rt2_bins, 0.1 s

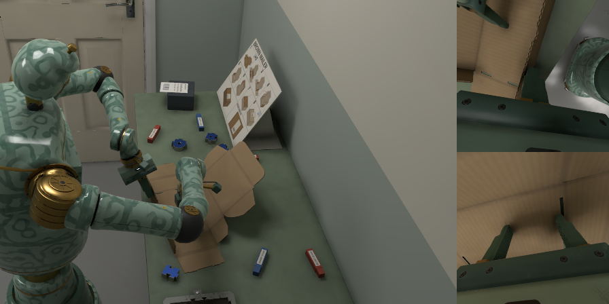R 462 -56 15, 1 0 -100, -3 -100 0, 74. L 365 60 58, 29 -31 -91, -96 -7 -29, 0. Base. Camera 4 -1158 1245, 36 70 -62, 91 -41 8

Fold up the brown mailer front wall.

0 128 128 128 128 128 128 83 136 128 126 124 132 127 255 128 128 128
